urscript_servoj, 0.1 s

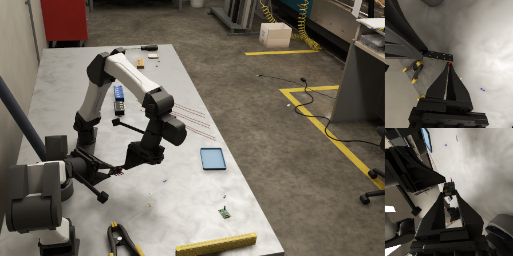R joints 94 -34 158 0 127 -58, 173 -40 111, 55 71 -45, -40 -24 -88, 29. L joints 47 27 82 75 62 7, 224 2 97, -39 -26 -88, 53 72 -45, 4. Camera 275 -1005 865, 13 84 -53, 99 -12 5
servoj([1.6482, -0.5992, 2.7645, 0.0005, 2.2158, -1.0139]) # right
rq_move(157) # right
servoj([0.8169, 0.4737, 1.4374, 1.3154, 1.0855, 0.1286]) # left
rq_move(240) # left

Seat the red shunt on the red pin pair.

servoj([1.6486, -0.5988, 2.7645, 0.0011, 2.2112, -1.0124]) # right
rq_move(191) # right
servoj([0.8169, 0.4671, 1.4499, 1.3071, 1.0867, 0.1393]) # left
rq_move(250) # left
